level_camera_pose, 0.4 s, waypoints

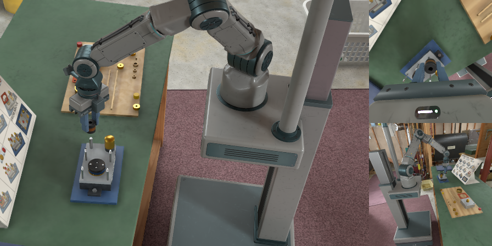R -182 1146 1203, -1 100 0, 62 1 78, 29. Base. Camera 1286, 5 68 73, 100 -8 0
R454786551499600500562501578029 B500500500

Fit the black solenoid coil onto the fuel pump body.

R455789548499600499562501578027
